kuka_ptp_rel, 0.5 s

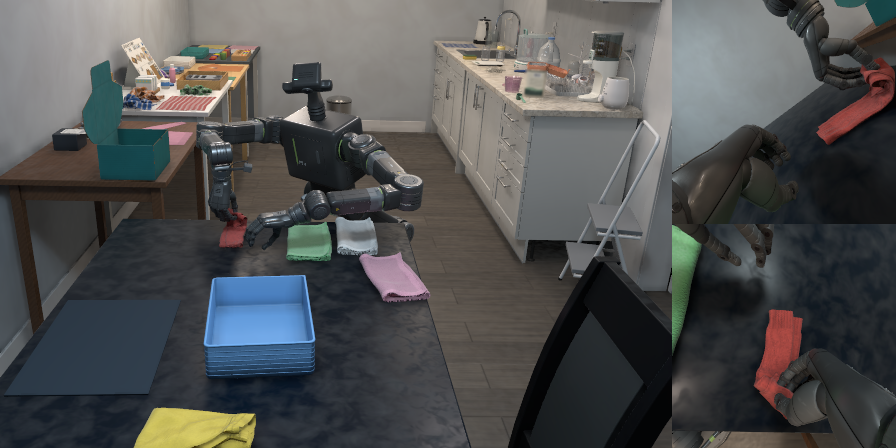R joints 110 5 -90 66 97 -95 45, 526 28 825, -62 -18 -77, 74 22 -64, 4, tips 16 41 122, 21 59 124, 4 60 124, -12 56 121, -27 58 109. L joints 83 66 -73 100 100 -26 -22, 613 238 807, 34 -30 -89, -66 60 -45, 30, tips 15 -24 124, 21 -69 125, 4 -69 125, -12 -69 122, -28 -71 109. Torso joints 133. Base. Camera 1905 1647 1632, -71 -60 -37, -65 76 2

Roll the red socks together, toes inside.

R: PTP_REL {A1 -0.32, A2 1.15, A3 0.19, A4 2.15, A5 0.35, A6 0.02, A7 2.80}
R: GRIP(0.0)
R: SET_little({little_x -0.1, little_y -1.0, little_z 0.0})
L: PTP_REL {A1 0.03, A2 -0.01, A3 -0.02, A4 0.02, A5 -0.07, A6 0.00, A7 0.08}
L: GRIP(29.8)
